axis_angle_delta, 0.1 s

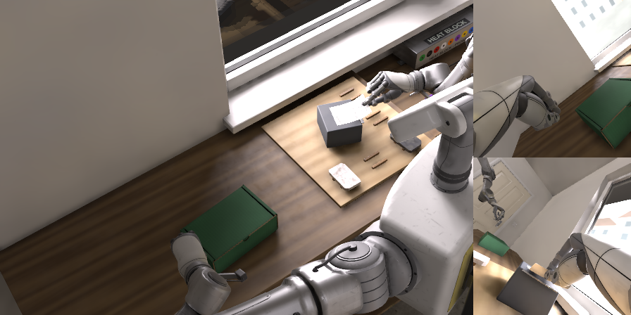R 531 -501 898, 52 64 -57, 36 45 82, 0, tips 17 43 134, 19 54 135, 7 48 68, -11 46 60. L 549 254 981, 45 -21 -86, -78 36 -50, 0, tips 17 -44 134, 25 -55 135, 7 -53 135, -11 -44 65. Base. Camera -226 805 2383, 47 -46 -75, -76 -65 -8

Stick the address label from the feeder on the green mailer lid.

right position: -0.2 -0.3 4.0; rotation: 0.40 -0.24 0.89 0.1; gripper: 0.0; thumb: 0.1 1.3 -0.5; index: 0.2 -1.4 -0.5; middle: 0.0 0.0 0.0; ring: 0.0 0.1 0.0
left position: -0.1 0.0 0.0; rotation: -1.00 -0.02 0.04 0.1; thumb: 0.0 -0.3 -0.1; index: -0.1 0.3 -0.1; middle: 0.0 0.1 -0.1; ring: 0.0 0.0 0.0
base: 0.0 0.0 0.0
